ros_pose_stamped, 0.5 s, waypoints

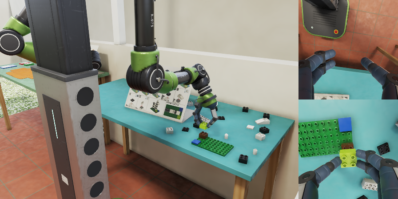R 398 -265 80, 0 5 -100, -2 100 5, 25, tips 0 -21 144, 12 22 146, -12 21 146. L 131 270 137, -1 0 -100, -8 100 0, 50, tips 0 34 145, 12 -33 146, -12 -33 146. Base. Camera -505 -769 581, 68 64 -35, 68 -73 -2
right_pose: {position: {x: 0.3982, y: -0.2651, z: 0.0796}, orientation: {x: -0.010, y: 1.000, z: 0.023, w: 0.000}}
right_gripper: {position: 0.0250}
right_thumb: {thumb_x: 0.0000, thumb_y: -0.0207, thumb_z: 0.1440}
right_index: {index_x: 0.0115, index_y: 0.0217, index_z: 0.1463}
right_middle: {middle_x: -0.0115, middle_y: 0.0210, middle_z: 0.1465}
left_pose: {position: {x: 0.1313, y: 0.2700, z: 0.1373}, orientation: {x: 0.038, y: -0.999, z: -0.001, w: 0.003}}
left_gripper: {position: 0.0496}
left_thumb: {thumb_x: 0.0000, thumb_y: 0.0339, thumb_z: 0.1453}
left_index: {index_x: 0.0115, index_y: -0.0327, index_z: 0.1464}
left_middle: {middle_x: -0.0115, middle_y: -0.0327, middle_z: 0.1464}
base: {forward: 0.0000, left: 0.0000, turn_left: 0.000}

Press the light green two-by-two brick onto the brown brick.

right_pose: {position: {x: 0.3968, y: -0.2637, z: 0.0556}, orientation: {x: -0.026, y: 0.999, z: 0.022, w: -0.001}}
right_gripper: {position: 0.0106}
right_thumb: {thumb_x: 0.0000, thumb_y: 0.0084, thumb_z: 0.1296}
right_index: {index_x: 0.0115, index_y: -0.0032, index_z: 0.1363}
right_middle: {middle_x: -0.0115, middle_y: -0.0050, middle_z: 0.1355}
left_pose: {position: {x: 0.1311, y: 0.2701, z: 0.1373}, orientation: {x: 0.038, y: -0.999, z: -0.001, w: 0.000}}
left_gripper: {position: 0.0497}
left_thumb: {thumb_x: 0.0000, thumb_y: 0.0342, thumb_z: 0.1454}
left_index: {index_x: 0.0115, index_y: -0.0322, index_z: 0.1459}
left_middle: {middle_x: -0.0115, middle_y: -0.0322, middle_z: 0.1459}
base: {forward: 0.0005, left: -0.0002, turn_left: 0.001}
